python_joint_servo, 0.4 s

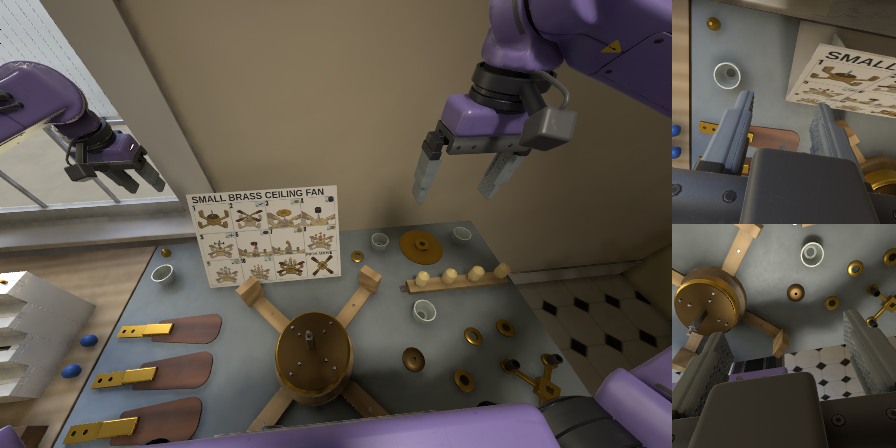R joints 150 51 71 106 6 -137 108, 372 -203 461, 0 0 -100, 0 -100 0, 94. L joints 137 54 51 79 -37 -103 50, 579 398 346, 20 0 -98, 1 -100 0, 49. Torso joints 759. Base. Camera 129 -7 674, 66 -6 -75, -9 -100 0
right.servo_j([2.621, 0.883, 1.244, 1.854, 0.103, -2.395, 1.890])
right.gripper.move(0.094)
left.servo_j([2.392, 0.948, 0.891, 1.376, -0.640, -1.799, 0.865])
left.gripper.move(0.049)
torso.move(0.759)
base.move(0.000, 0.000, 0.000)

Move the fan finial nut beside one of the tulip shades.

right.servo_j([2.622, 0.882, 1.244, 1.853, 0.104, -2.396, 1.890])
left.servo_j([2.177, 1.010, 0.921, 1.122, -0.784, -1.572, 0.492])
